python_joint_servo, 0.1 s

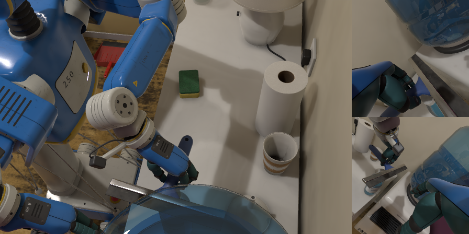R joints -29 77 83 128 103 -104 22, 287 -436 345, 0 0 -100, 100 0 0, 96, tips 15 -12 123, 21 106 124, 4 106 125. L joints 113 3 -67 78 69 -92 88, 443 -278 273, 0 0 -100, -99 16 0, 21, tips 15 -28 124, 21 -64 125, 3 -65 125. Torso joints 542. Camera 558 -618 1032, -15 54 -83, 98 18 -6
right.servo_j([-0.513, 1.342, 1.452, 2.232, 1.794, -1.823, 0.389])
right.gripper.move(0.096)
right.move_thumb(0.015, -0.012, 0.123)
right.move_index(0.021, 0.106, 0.124)
right.move_middle(0.004, 0.106, 0.125)
left.servo_j([1.972, 0.051, -1.167, 1.356, 1.207, -1.614, 1.540])
left.gripper.move(0.021)
left.move_thumb(0.015, -0.028, 0.124)
left.move_index(0.021, -0.064, 0.125)
left.move_middle(0.003, -0.065, 0.125)
torso.move(0.542)

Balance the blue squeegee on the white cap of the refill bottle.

left.servo_j([1.947, 0.044, -1.183, 1.368, 1.192, -1.601, 1.556])
left.gripper.move(0.006)
left.move_thumb(0.018, -0.054, 0.115)
left.move_index(0.020, -0.046, 0.119)
left.move_middle(0.004, -0.056, 0.122)
